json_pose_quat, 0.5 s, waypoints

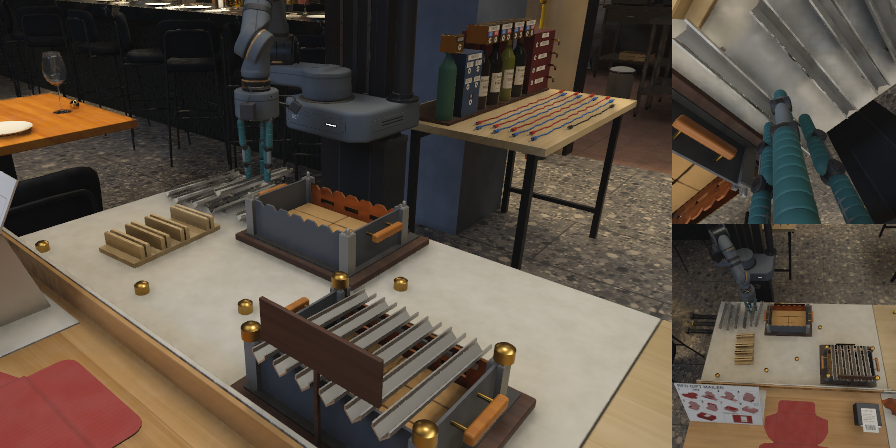R 372 71 93, 2 0 -100, 2 -100 0, 36. Base. Camera 1200 1071 544, -67 -61 -41, -67 74 0
{"arm": {"position": [0.372, 0.071, 0.093], "rotation": [0.000, 1.000, 0.008, 0.009], "gripper": 0.036}, "base": [0.000, 0.000, 0.000]}

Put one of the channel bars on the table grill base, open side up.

{"arm": {"position": [0.384, 0.160, 0.161], "rotation": [-0.001, 1.000, 0.008, 0.022], "gripper": 0.027}}
